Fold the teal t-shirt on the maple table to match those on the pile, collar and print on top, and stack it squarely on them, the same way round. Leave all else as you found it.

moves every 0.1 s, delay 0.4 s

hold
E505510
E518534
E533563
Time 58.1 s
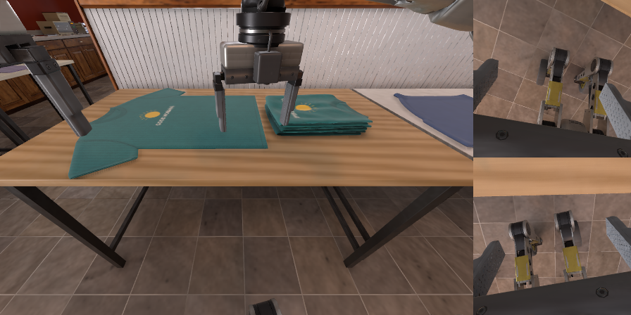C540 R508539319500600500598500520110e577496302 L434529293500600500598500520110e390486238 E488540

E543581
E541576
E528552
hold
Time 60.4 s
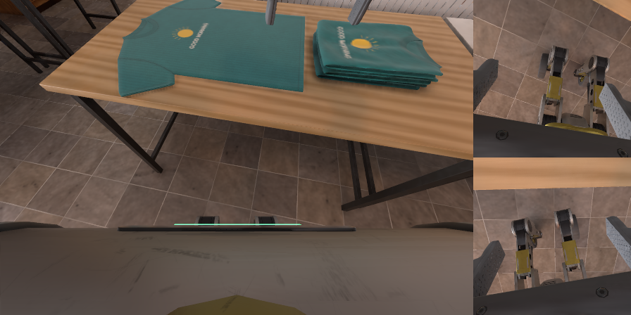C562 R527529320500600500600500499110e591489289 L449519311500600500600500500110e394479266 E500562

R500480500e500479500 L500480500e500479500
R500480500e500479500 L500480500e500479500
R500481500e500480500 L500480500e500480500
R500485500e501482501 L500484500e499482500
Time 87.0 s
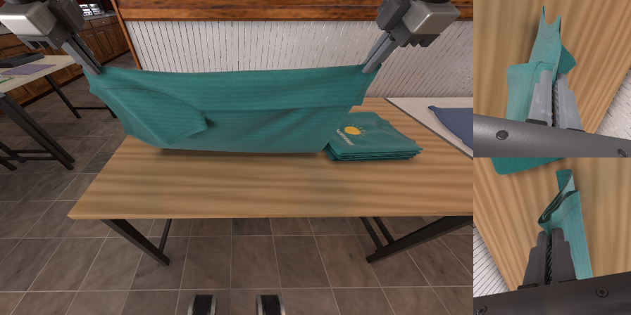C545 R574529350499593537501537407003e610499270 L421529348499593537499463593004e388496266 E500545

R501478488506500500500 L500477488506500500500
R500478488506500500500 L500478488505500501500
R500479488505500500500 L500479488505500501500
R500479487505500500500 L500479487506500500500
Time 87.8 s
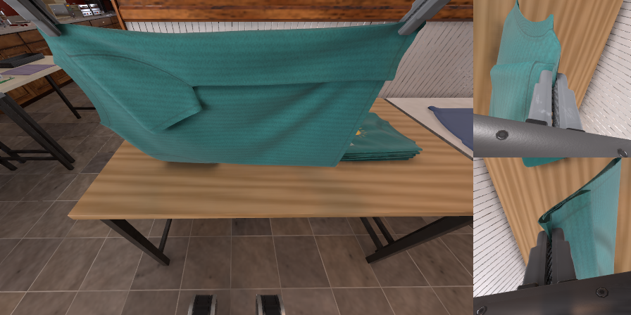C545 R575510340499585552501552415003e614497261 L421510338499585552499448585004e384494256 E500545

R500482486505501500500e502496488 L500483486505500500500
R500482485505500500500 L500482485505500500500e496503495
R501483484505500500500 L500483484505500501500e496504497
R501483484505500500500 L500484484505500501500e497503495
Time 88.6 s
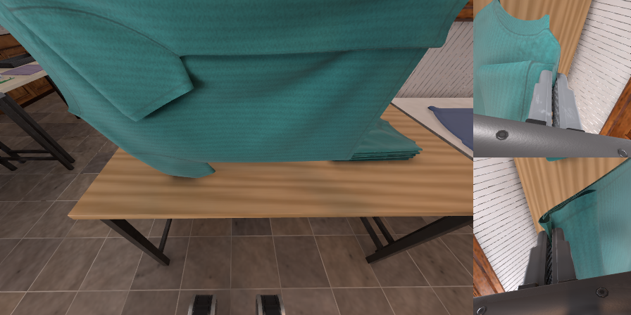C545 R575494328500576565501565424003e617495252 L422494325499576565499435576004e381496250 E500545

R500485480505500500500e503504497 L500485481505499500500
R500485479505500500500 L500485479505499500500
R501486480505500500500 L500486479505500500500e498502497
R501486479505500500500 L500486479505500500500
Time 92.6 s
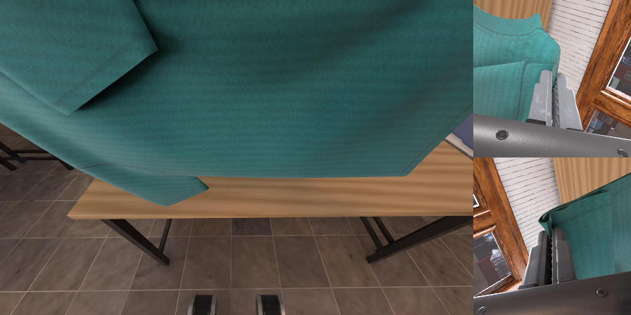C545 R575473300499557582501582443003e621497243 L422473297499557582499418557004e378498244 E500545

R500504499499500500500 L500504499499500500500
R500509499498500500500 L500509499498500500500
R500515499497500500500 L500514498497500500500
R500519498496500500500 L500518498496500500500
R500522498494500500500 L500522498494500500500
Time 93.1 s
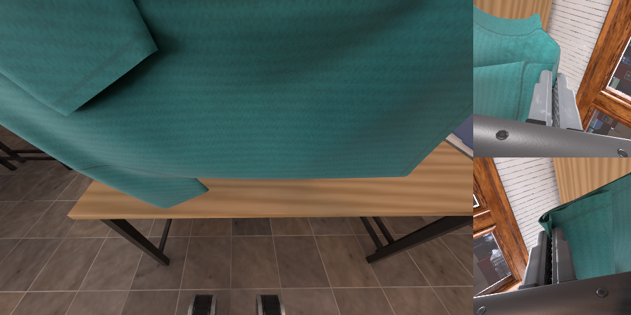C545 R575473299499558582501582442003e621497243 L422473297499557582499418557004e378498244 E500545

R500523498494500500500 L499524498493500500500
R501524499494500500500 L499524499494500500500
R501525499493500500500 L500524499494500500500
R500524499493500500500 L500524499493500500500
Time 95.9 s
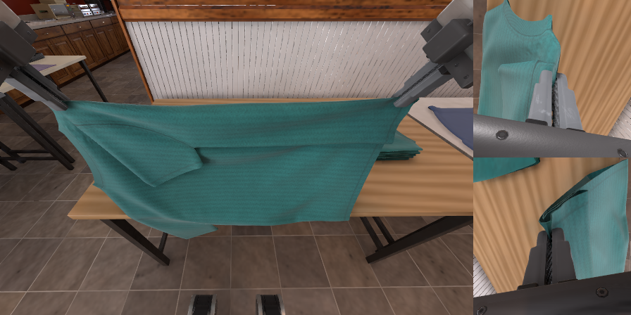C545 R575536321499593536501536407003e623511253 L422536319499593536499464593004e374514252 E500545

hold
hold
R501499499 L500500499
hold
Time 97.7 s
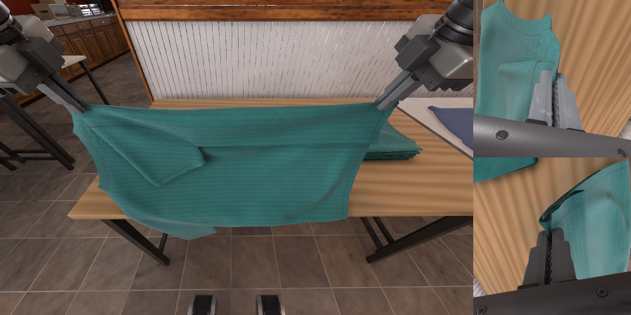C545 R575541327499595531501531405003e621510259 L422541325500595531499469595004e376513257 E500545

R499501502 B555500504
L499500500 B559500503
B558500503
B552500503
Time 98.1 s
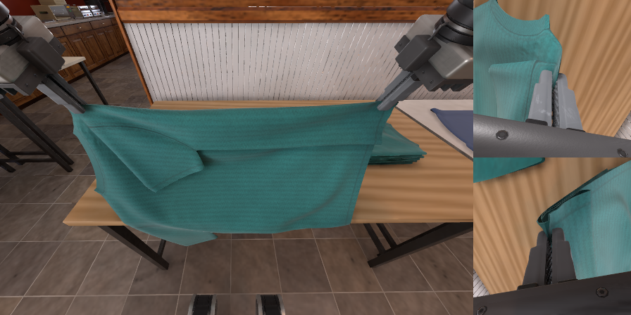C545 R575541327499595531501531405003e621510259 L422541325500595532499468595004e376513258 E500545

B542500503
B529500502
B514500501
hold
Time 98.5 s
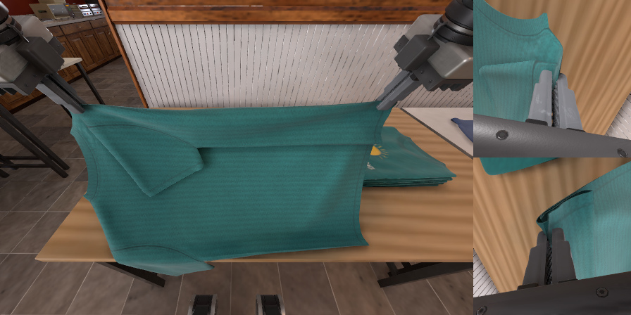C545 R574541327499595531501531405003e621510259 L421541325500595531499469595004e376513257 E500545

hold
hold
hold
hold
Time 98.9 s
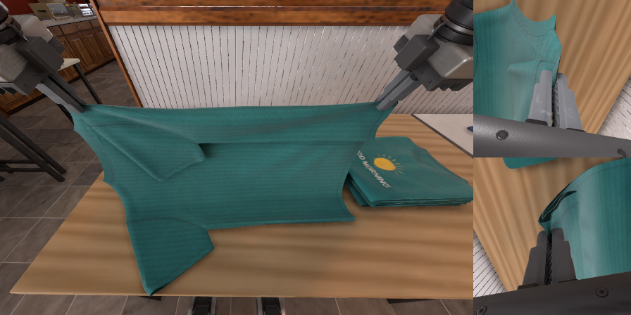C545 R574541327499595530501530405003e621509258 L421541325500595531499469595004e376513256 E500545

hold
hold
hold
hold
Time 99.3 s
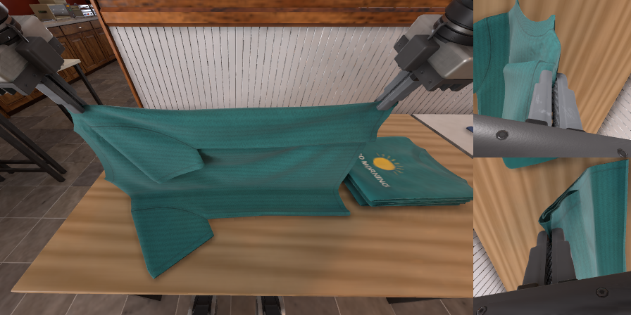C545 R574541327499595531501531405003e621510259 L421541325500595531499469595004e376513257 E500545

hold
hold
hold
hold
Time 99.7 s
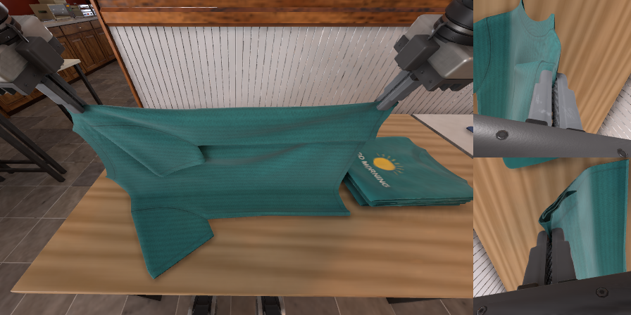C545 R574541327499595531501531405003e621510259 L421541325500595531499469595004e376513257 E500545

hold
hold
hold
hold
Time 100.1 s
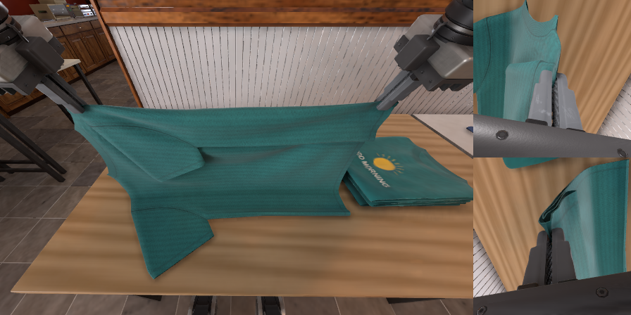C545 R574541327499595531501531405003e621510259 L421541325500595531499469595004e376513257 E500545

hold
hold
hold
hold
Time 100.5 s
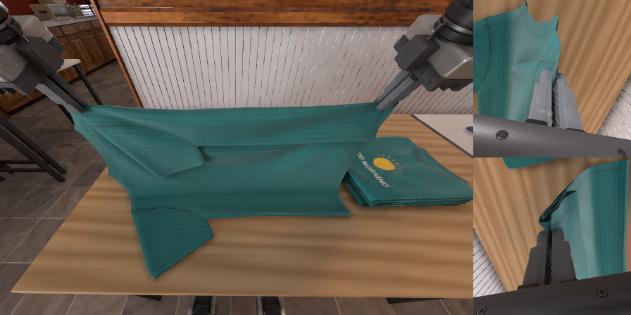C545 R574541327499595531501531405003e621510259 L421541325500595531499469595004e376513257 E500545

hold
hold
hold
hold
hold
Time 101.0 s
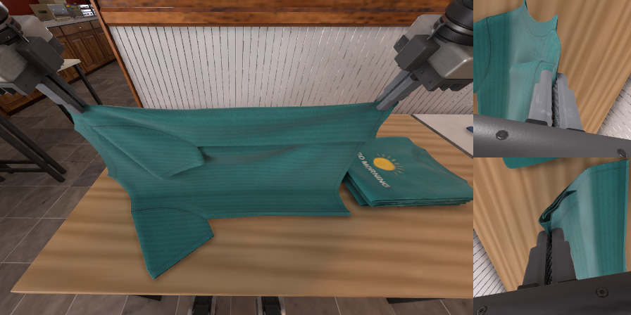C545 R574541327499595531501531405003e621510259 L421541325500595531499469595004e376513257 E500545

R500503503 L500503503
R500506506 L500506506
R500511509 L500510510
R501514511 L500512513
R501515514501500500500 L499515516501500500500
R500516515 L499516517
R500517516501501500500 L499517517
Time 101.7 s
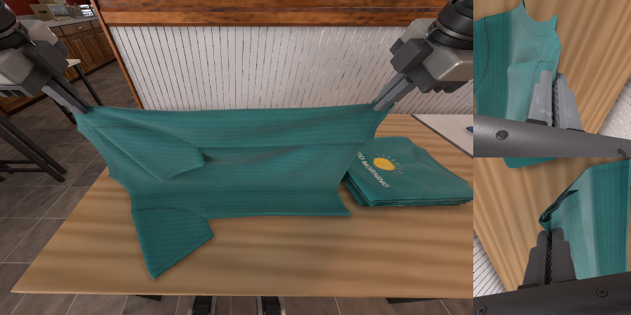C545 R574543329499595531501531405003e621510260 L421543326500595531499469595004e376513258 E500545

R501518516 L500517517501501500500
R501518516 L500517517
R500517516 L499517517
R500517516501500500500 L499517517
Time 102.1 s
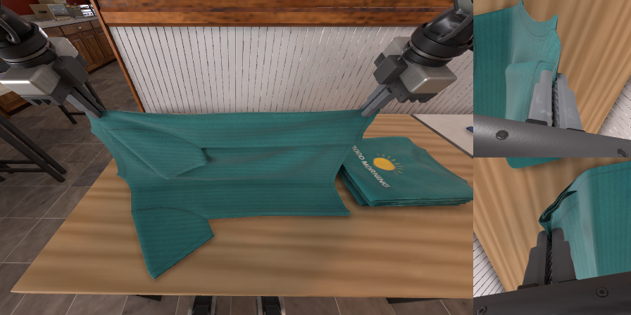C545 R574549335499595531501532405003e620511262 L421549333500595532499468595004e377514261 E500545

R500518515 L500517517
R501517515 L500516517
R501517516501501499500 L500517517501500500500
R500517516e494502510 L500517517
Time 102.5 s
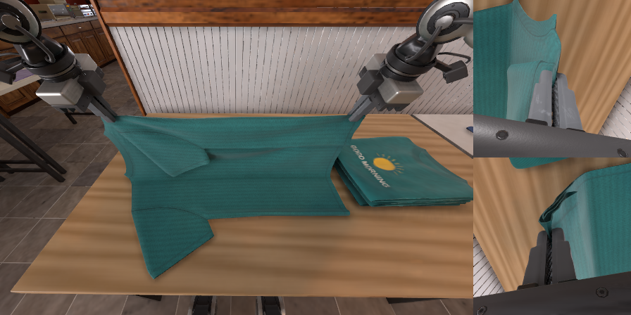C545 R575557342499595532500532405003e618513266 L421557341500595533499467595004e379515265 E500545

R500517516e494501509 L499517517501501500500
R501517516 L499517517e506502510
R500517516501500500500 L500517516e507501511
R500517516 L500516516501500501500
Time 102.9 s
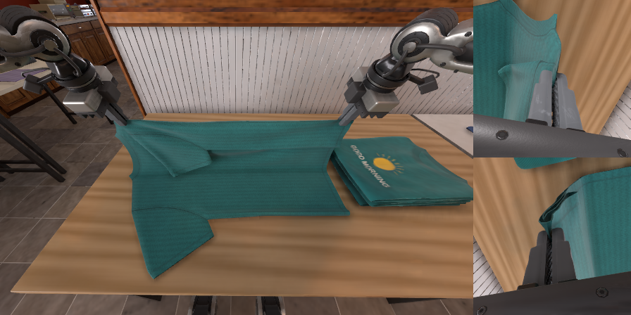C545 R575565349500594533500533406003e616515271 L421564348500594533499467594004e381517269 E500545

R501517516501500500500 L500517516
R500518516502500500500 L500517517502500500500
R500518516 L500518517
R500517516501500500500 L500517516501500500500
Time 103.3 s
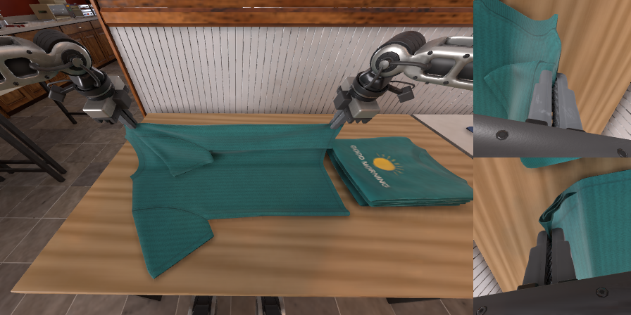C545 R575573356500594534500534406003e613516275 L421572356500594534500466594004e384518274 E500545

R500516516502500500500 L500517517501500500500
R500517516 L500518517502500500500
R501517516501500500500 L500518516
R500517516501500500500 L500517516502500500500
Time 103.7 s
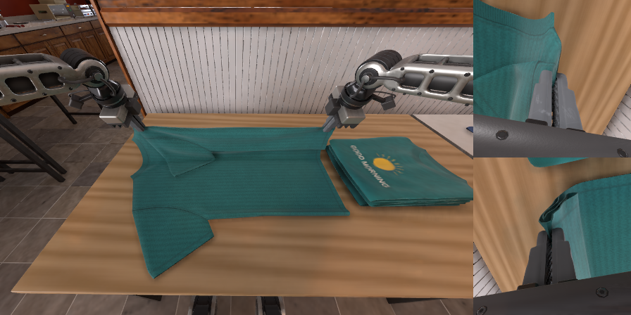C545 R575581363500593536500536407003e610519280 L421580363500593536501464593004e387521279 E500545

R500517516502500500500 L500517516
R500517516 L500517517501500500500
R500516517502500500500 L500517517501500500500
R501516517 L500517517502500500500
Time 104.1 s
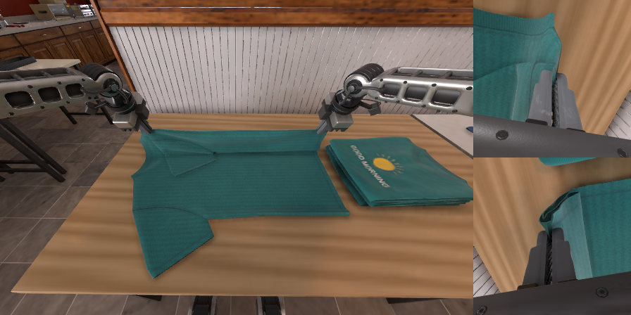C545 R575588370500593537500537407003e606523285 L421587370500593538501462593004e391524284 E500545

R501517516 L499517517
R500516517502500500500 L500516517502500500500
R500516517 L500516517
R500516517502500500500 L500516517
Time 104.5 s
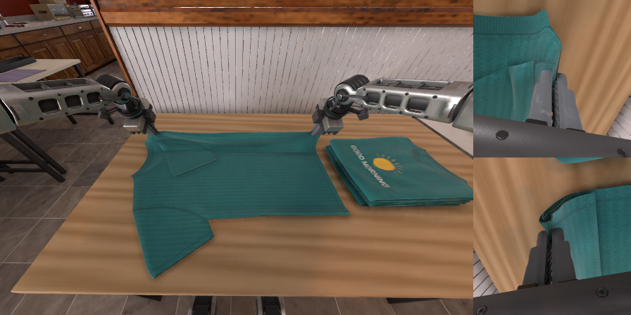C545 R575595377500592540500540408003e601527289 L421595378500592539500461592004e396529289 E500545

R500516517 L500516518502500500500
R500514516 L500515517
R500512515502500500500 L500513515
R500510512 L500510512501500501500
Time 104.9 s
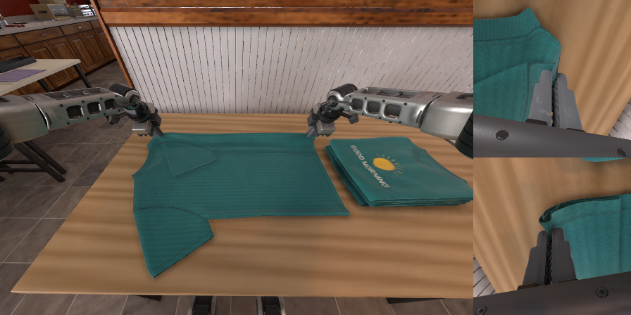C545 R575603385500591541500541409003e595533294 L421602385501591541500459591004e403534294 E500545

R500507508 L500507508
R500503504 L499503504
L500501501501500500500
hold
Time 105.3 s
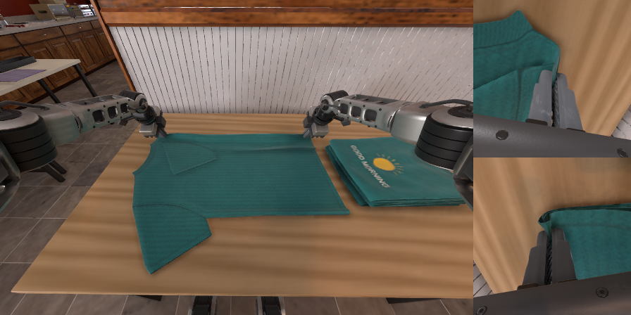C545 R575609391500590543500543410003e586539298 L421608392501590543500457590004e412540298 E500545

hold
hold
R500499501500500500537 L499499501500500500537
hold
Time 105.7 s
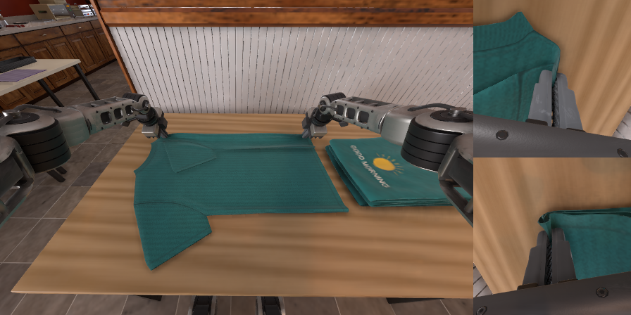C545 R575610393500590543500543410003e583541300 L421610393500590544501456590004e416542300 E500545

R500499501 L501499500
R500498500 L501498500
R500495500 L500493500
R500489499 L500488500499500500500
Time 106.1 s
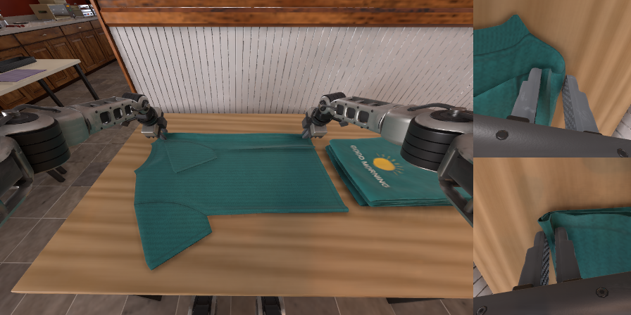C545 R575610393500590543500543410024e583541300 L421609394500590544501456590039e416542300 E500545

R499483498499500500500 L499482498498499500500
R500480497498501500505 L500478497498500500504
R499478496497501500500 L500477495497500500500
R498478494495500500500 L501478493495500500500
